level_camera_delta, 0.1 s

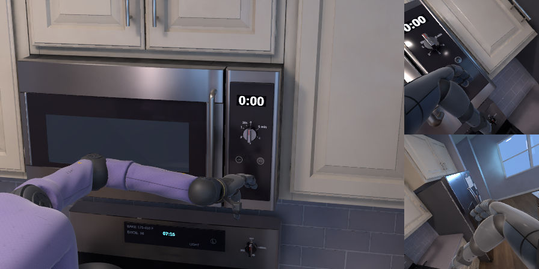R -67 541 808, 26 40 88, 96 -2 -28, 83, tips 17 -11 104, 26 92 107, 7 92 107. L 115 666 1580, 33 80 50, -40 60 -69, 83, tips 17 11 104, 26 -92 107, 7 -92 107. Camera 2094, 0 29 96, 100 0 0

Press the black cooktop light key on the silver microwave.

R500500500500500500500 L502502506
